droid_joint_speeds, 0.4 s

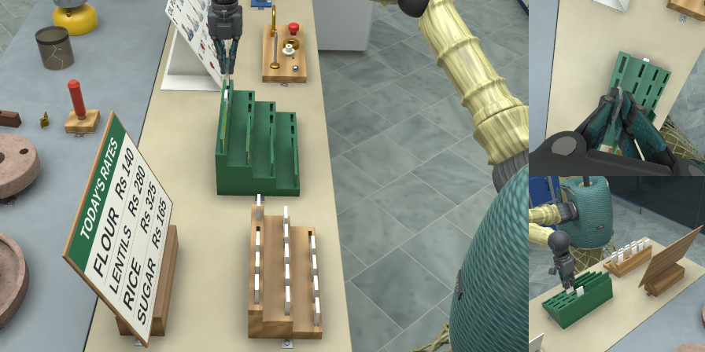R joints 130 52 59 81 -67 -97 -78, 796 -452 242, -1 0 -100, -98 -20 1, 6. Torso joints 475. Camera 459 763 1027, 14 -72 -68, -98 -21 2

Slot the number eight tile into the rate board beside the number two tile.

[-0.06, 0.04, -0.05, 0.06, -0.04, 0.12, 0.01, 1.00, -0.001]
